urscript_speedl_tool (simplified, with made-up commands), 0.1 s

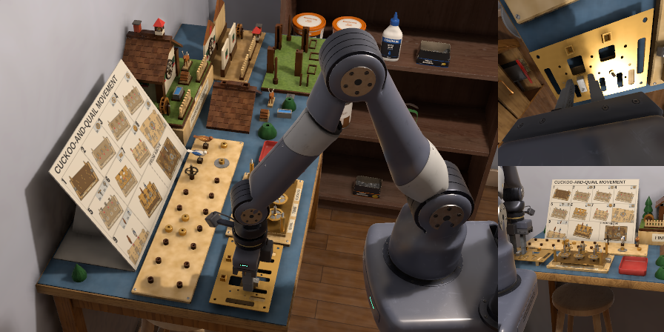R 7 1124 939, 1 100 0, 21 -1 98, 28. Camera 1160, 0 65 76, 100 0 0

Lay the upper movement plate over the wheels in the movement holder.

speedl(in_tool([0.000, 0.000, 0.000, 0.00, 0.00, 0.00]), a=5)
rq_move(190)
